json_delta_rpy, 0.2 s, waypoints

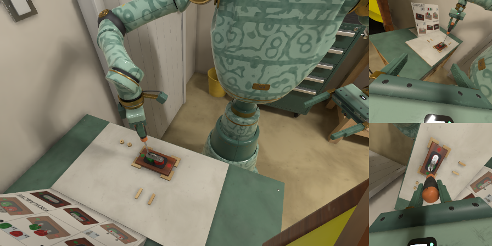R 349 -392 226, -2 0 -100, 91 42 -2, 33. L 302 144 306, 34 -86 -39, -92 -38 5, 110. Base. Camera 725 -185 709, -65 -11 -75, -15 99 -1

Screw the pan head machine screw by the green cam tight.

{"right": {"position": {"x": 1.0, "y": -0.3, "z": 4.8}, "rotation": {"roll": -0.2, "pitch": -0.5, "yaw": 9.4}, "grip": 0.22}, "left": {"position": {"x": 0.5, "y": -0.4, "z": 0.1}}}
